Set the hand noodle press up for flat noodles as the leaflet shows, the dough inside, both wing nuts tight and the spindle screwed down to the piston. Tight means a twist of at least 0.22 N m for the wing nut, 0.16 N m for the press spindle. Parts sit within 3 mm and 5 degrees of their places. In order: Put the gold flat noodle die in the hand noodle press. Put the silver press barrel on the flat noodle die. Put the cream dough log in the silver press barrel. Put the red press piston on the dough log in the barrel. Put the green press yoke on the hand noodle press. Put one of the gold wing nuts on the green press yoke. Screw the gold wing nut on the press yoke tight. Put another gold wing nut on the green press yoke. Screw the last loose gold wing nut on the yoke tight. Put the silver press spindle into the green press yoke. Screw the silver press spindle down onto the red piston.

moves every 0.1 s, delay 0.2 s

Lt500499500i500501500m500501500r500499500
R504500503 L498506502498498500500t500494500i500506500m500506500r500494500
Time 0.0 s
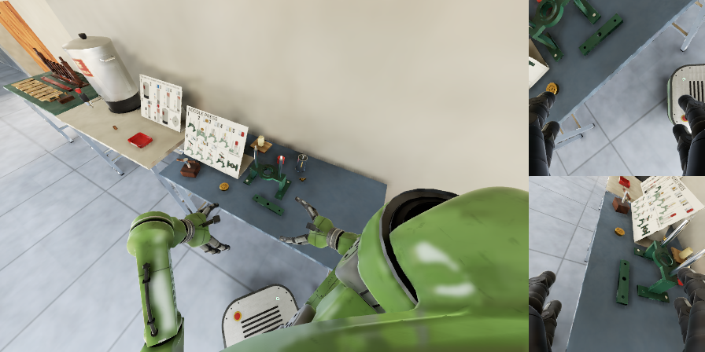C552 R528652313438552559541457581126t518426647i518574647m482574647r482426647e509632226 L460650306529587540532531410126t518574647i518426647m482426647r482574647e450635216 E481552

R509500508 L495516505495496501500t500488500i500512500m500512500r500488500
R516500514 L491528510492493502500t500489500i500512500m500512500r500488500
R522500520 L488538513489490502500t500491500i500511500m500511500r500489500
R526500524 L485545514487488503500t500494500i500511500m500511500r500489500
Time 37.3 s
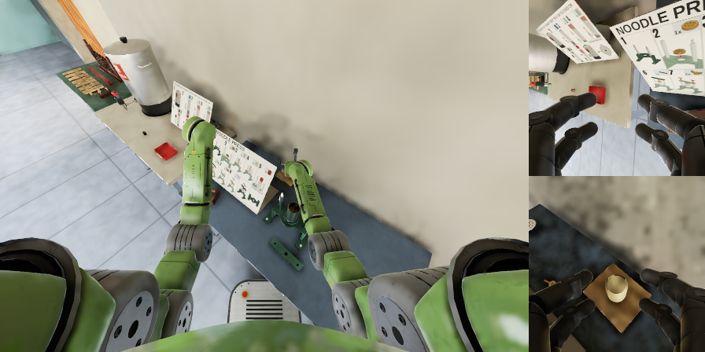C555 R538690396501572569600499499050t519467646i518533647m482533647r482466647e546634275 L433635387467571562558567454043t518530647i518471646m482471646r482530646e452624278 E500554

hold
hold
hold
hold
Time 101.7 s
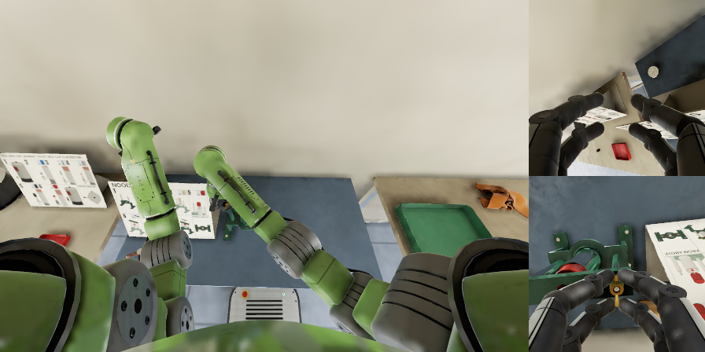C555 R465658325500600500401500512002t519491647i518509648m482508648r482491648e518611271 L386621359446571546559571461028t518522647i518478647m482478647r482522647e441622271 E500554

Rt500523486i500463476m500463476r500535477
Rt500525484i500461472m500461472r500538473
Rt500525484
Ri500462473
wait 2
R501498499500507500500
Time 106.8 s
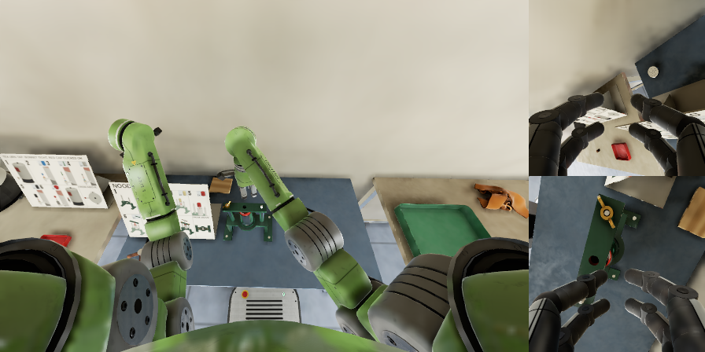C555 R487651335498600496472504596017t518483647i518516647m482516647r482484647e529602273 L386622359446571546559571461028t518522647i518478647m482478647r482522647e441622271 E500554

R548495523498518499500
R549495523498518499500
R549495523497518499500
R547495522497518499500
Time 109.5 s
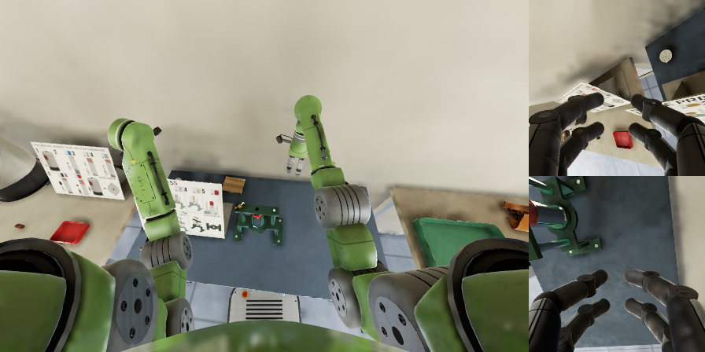C555 R532647358495599487532514594017t518483647i518516647m482516647r482484647e542595290 L385622360446570546559571461028t518522647i518478647m482478647r482522647e439622271 E500554

B524536579
B524536579
B523535576
B522532571
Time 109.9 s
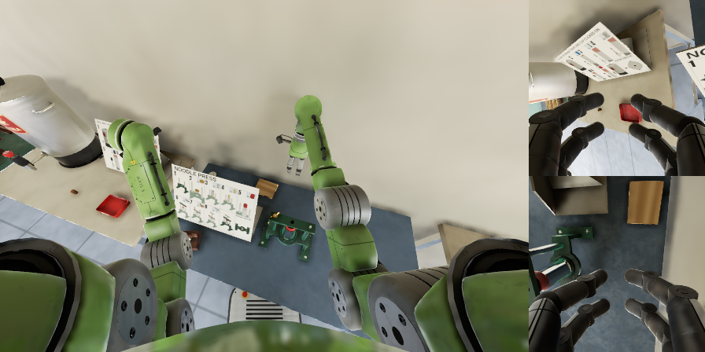C555 R533647357495599487532514594017t518483647i518516647m482516647r482484647e544595288 L386622359446571546559571461028t518522647i518478647m482478647r482522647e441622270 E500554

B520529563
B516524552
B513518539
B508511526
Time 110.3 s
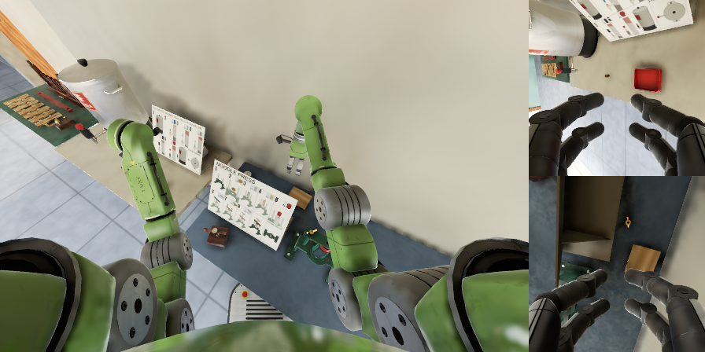C555 R533647357496599487532514594017t518483647i518516647m482516647r482484647e545595288 L386622359446571546559570461028t518522647i518478647m482478647r482522647e441622269 E500554

B504505512
hold
hold
hold
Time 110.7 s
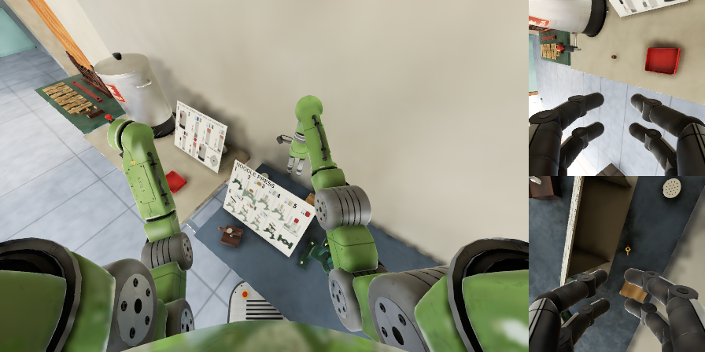C555 R534647357496599487532514594017t518483647i518516647m482516647r482484647e546595288 L387622359446571546559570461028t518522647i518478647m482478647r482522647e443622269 E500554

hold
hold
hold
hold
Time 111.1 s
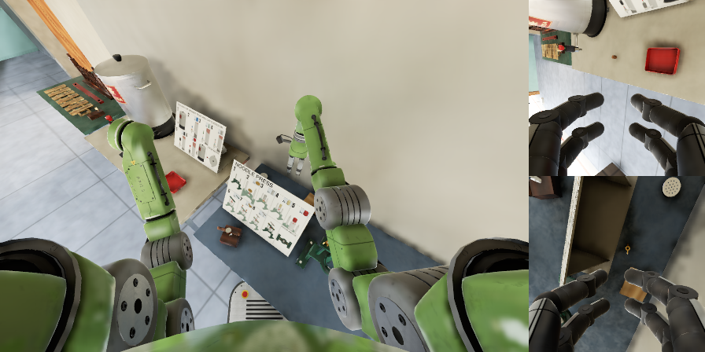C555 R533646358495599487532514594017t518483647i518516647m482516647r482484647e544595290 L386622359446570546559571461028t518522647i518478647m482478647r482522647e440622271 E500554

hold
hold
hold
R502510499
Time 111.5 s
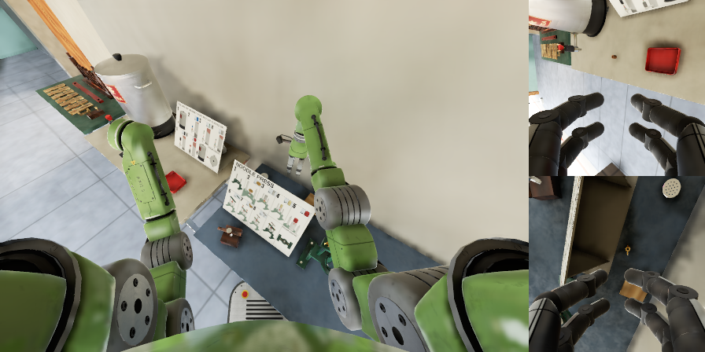C555 R533647357495599487532514594017t518483647i518516647m482516647r482484647e545595289 L386622359446571546559571461028t518522647i518478647m482478647r482522647e441622270 E500554

R503522500
R504535500
R504543500
R503549499
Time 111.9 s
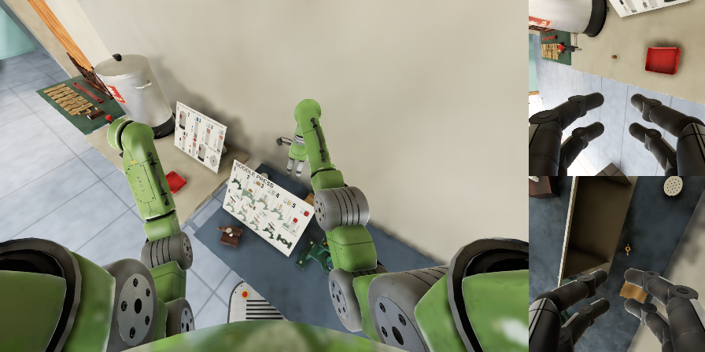C555 R534651358495599487532514594017t518483647i518516647m482516647r482484647e545598289 L386622359446570546559571461028t518522647i518478647m482478647r482522647e441622270 E500554

R502552499
R501552499
R501552499
R501552499
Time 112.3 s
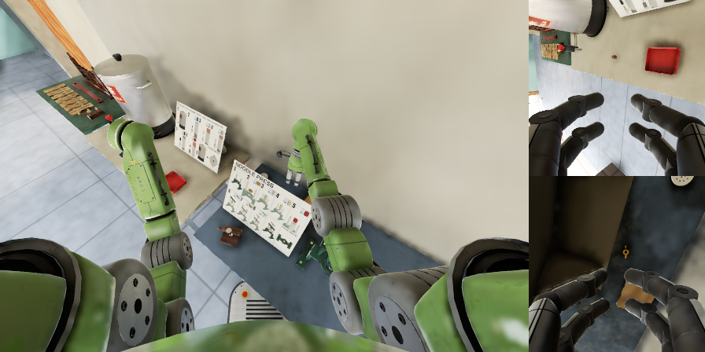C555 R534670358495599486532514594017t518483647i518516647m482516647r482484647e545609289 L386622359446570546559571461028t518522647i518478647m482478647r482522647e441622270 E500554

R501552499
R501549499
R501544499
R501535499e499514505 Le500499501
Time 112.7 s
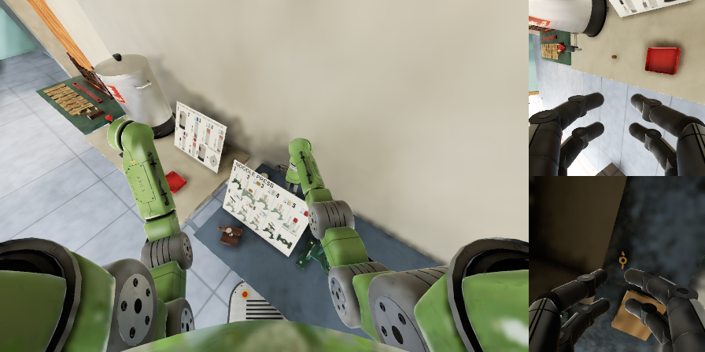C555 R535692358495599486532515594017t518483647i518516647m482516647r482484647e545617290 L386622359446571546559571461028t518522647i518478647m482478647r482522647e441622270 E500554

R500524499
R500512499
hold
hold
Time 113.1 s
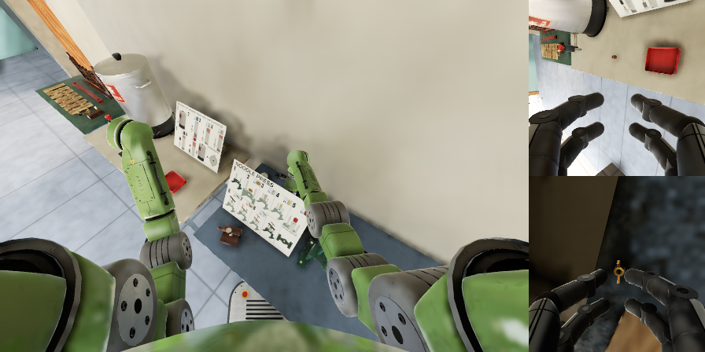C555 R535706358495599486532515594017t518483647i518516647m482516647r482484647e545621292 L386621359446571546559571461028t518522647i518478647m482478647r482522647e441621270 E500554

hold
R500506499i500501500m500501500r500499500e499493506 Le501495498
R499514498e499495508 Le501494498
R499520497500501500500
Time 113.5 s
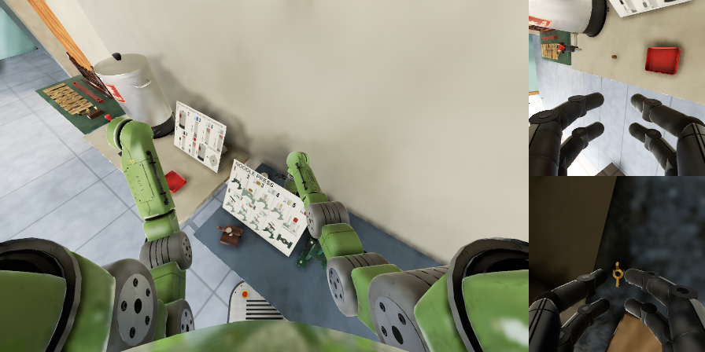C555 R535707358495599487532514594017t518483647i518516647m482516647r482484647e545622292 L386621359446570546559571461028t518522647i518478647m482478647r482522647e441621270 E500554

R499522496t500503500i500497500m500497500r500503500
R499517497t500505500i500495500m500495500r500505500
R500512497t500505500i500495500m500495500r500505500
R500505498500499500500t500505500i500494500m500495500r500506500
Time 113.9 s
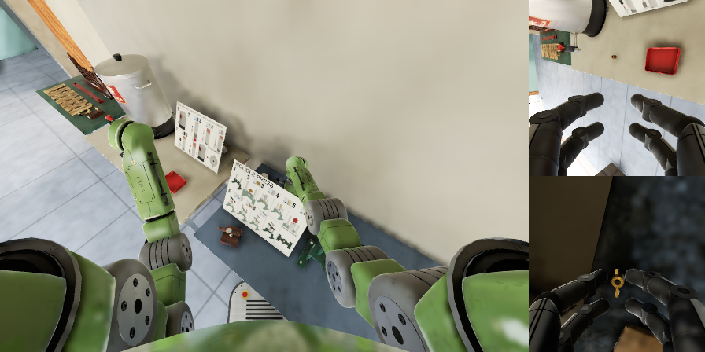C555 R534716357495599487533514593017t518484647i518517647m482517647r482483647e544622295 L386622359446571546559571461028t518522647i518478647m482478647r482522647e441621269 E500554

Rt500505500i500494500m500495500r500506500
Rt500505500i500494500m500494500r500506500
R501499498t500505500i500494500m500494500r500506500
Rt500504498i500494497m500494497r500506497
